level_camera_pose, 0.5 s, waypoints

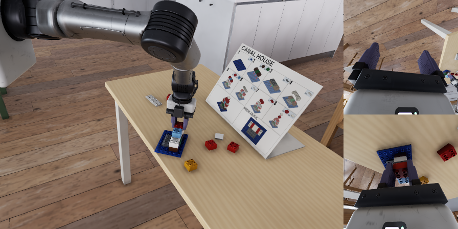R 56 571 787, -1 100 0, 97 0 -26, 30. L -707 340 1242, 7 100 7, 100 -7 0, 94. Base. Camera 640, 3 56 83, 100 -5 0
R514643447499600500597500474030 L323585561507600507600493500094 B500500500

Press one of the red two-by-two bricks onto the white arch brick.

R514645447500600500597500474000
